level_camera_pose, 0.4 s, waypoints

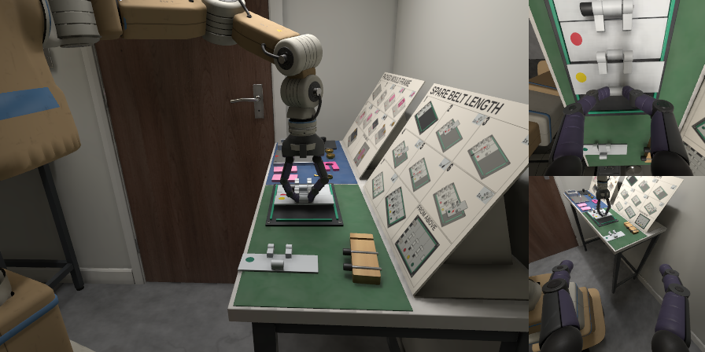R -253 105 192, 60 46 66, 75 -4 -66, 126, tips 0 -74 146, 0 74 147. L 74 309 695, 1 100 0, 100 -1 -10, 14, tips 0 15 145, 0 -16 146. Camera 347, -2 34 94, 100 6 0
R437526298560546566575496434126t500500500i500500500 L518577424501600500600499490014t500500500i500500500

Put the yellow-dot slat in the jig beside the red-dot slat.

R437526298560545566575497434126 L518580424501600500600499490000t500477487i500535480
